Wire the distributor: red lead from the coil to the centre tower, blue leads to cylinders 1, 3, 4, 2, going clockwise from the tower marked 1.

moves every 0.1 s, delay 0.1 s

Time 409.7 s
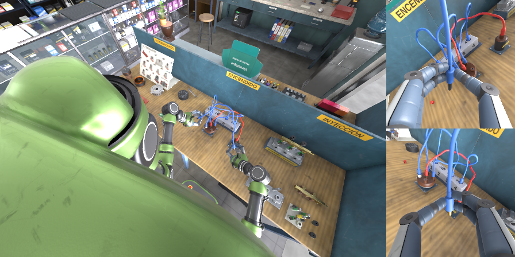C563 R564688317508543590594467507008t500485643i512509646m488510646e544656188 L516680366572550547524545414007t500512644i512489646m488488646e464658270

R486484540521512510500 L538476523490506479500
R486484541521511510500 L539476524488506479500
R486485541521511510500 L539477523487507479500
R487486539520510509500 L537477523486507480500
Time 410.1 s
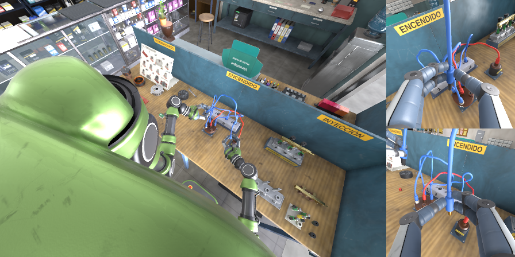C563 R560682330517522596597478488008t500485643i512509646m488510646e547657191 L528673373585537537528529408007t500512644i512489646m488488646e465657283

R489488534517509508500 L533480519486506483500
R491490527513507506500 L527483516488505486500
R494493517508505504500 L517489509492503491500
L509493504
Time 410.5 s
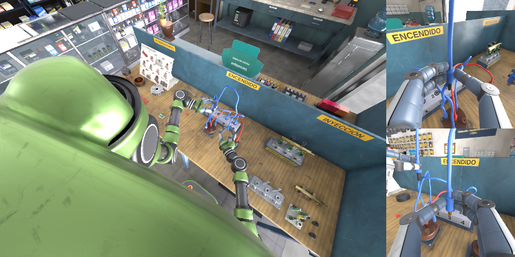C563 R557678341526505596596491475008t500485643i512509646m488510646e550657198 L539666379593524526525509404007t500512644i512489646m488488646e468654296

hold
hold
hold
hold
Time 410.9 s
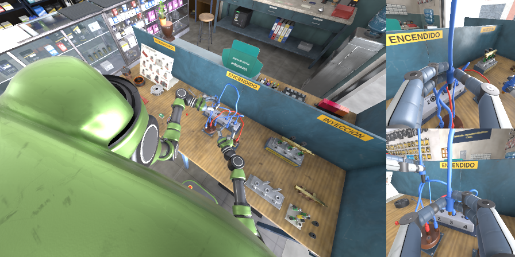C563 R556677344528502596596493472008t500485643i512509646m488510646e550658201 L542664380595521524524504403007t500512644i512489646m488488646e469654299

hold
B500501500
B500509500
B501522499
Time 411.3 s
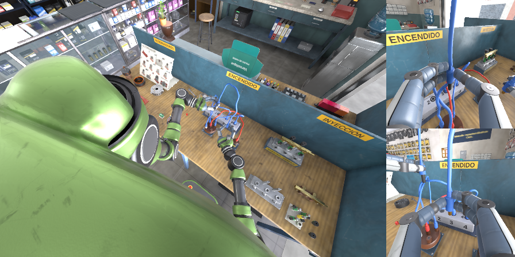C563 R556677344528502596596493472008t500485643i512509646m488510646e550658201 L542664381595521524524505403007t500512644i512489646m488488646e469654299

B502537499
B502546499
B502548499
B502541499
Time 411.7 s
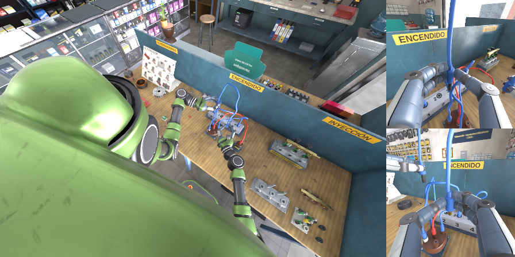C563 R555677345528502596596494472008t500485643i512509646m488510646e548658203 L540664382594522525524505403007t500512644i512489646m488488646e467654301

B501528499
B500512500
hold
hold
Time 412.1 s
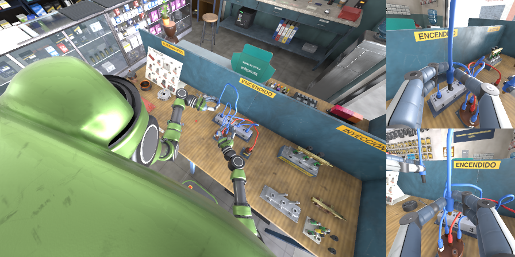C563 R558677342528503596596492472008t500485643i512509646m488510646e553657197 L544665379595521524524504403007t500512644i512489646m488488646e473654295

hold
hold
hold
hold
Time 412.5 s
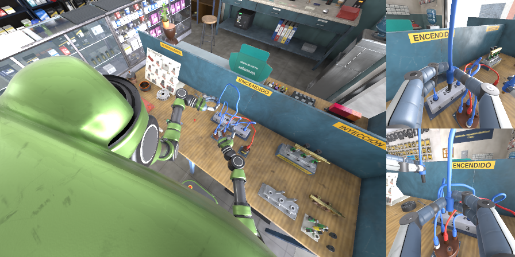C563 R555677345528502596596494472008t500485643i512509646m488510646e548658203 L541664381594522525524505403007t500512644i512489646m488488646e467654301

hold
hold
hold
hold
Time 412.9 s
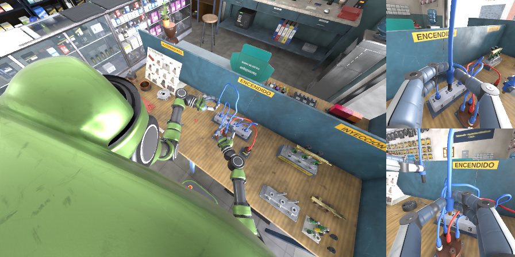C563 R556677343528502596596493472008t500485643i512509646m488510646e551657200 L542665380595521524524504403007t500512644i512489646m488488646e470654298

hold
hold
hold
hold
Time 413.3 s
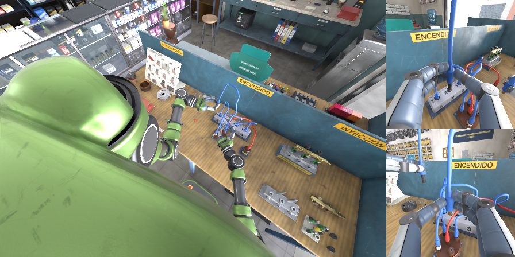C563 R556677344528502596596493472008t500485643i512509646m488510646e550658201 L542664381595521524524505403007t500512644i512489646m488488646e469654299

R500501498 L500501498
R501506498e500507501 L501505498e500506501
R501513498e500514501 L501513498e500514501
R500521498e500522501 L500521498e500522501
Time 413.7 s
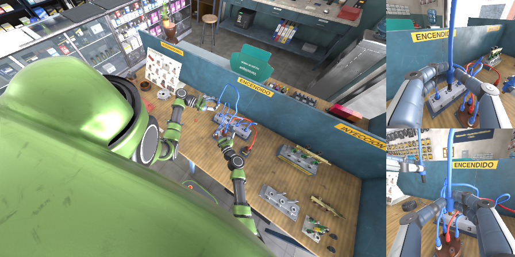C563 R556677344528502596596493472008t500485643i512509646m488510646e550658201 L542665381595521524524505403007t500512644i512489646m488488646e469654299

R500528499e500526501 L500529499e500526500
R499532499e500528502 L500532499e500528500
R500533499e500529502 L500533499e500528500
R500531499e500529501 L500530498e500528500
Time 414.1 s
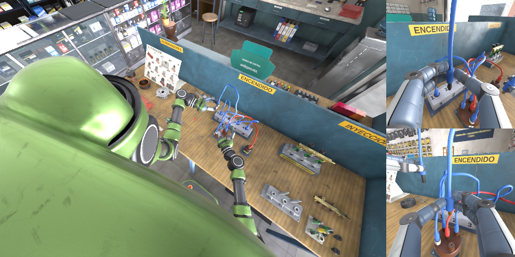C563 R556678344528502596596493472008t500485643i512509646m488510646e550658201 L542666381595521524524505403007t500512644i512489646m488488646e469654299

R500529498e500528501 L500528498e500528500
R500526498e500528500 L500525498e500528501
R500526498e500528500 L500525498e500528501
R500527499e500528501 L500527499e500528501
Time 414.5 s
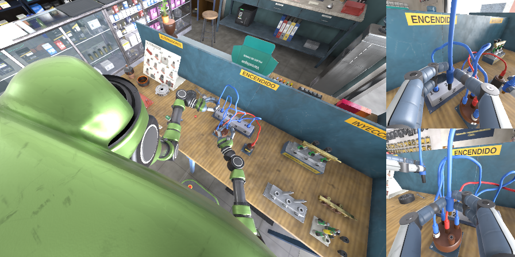C563 R556679344528502596596493472008t500485643i512509646m488510646e550658201 L542666380595521524524505403007t500512644i512489646m488488646e469654299

R500527499e500528501 L500527499e500528501
R500527499e500528501 L500527499e500528501
R500527499e500528501 L500527499e500528501
R500527499e500528500 L500526498e500528500
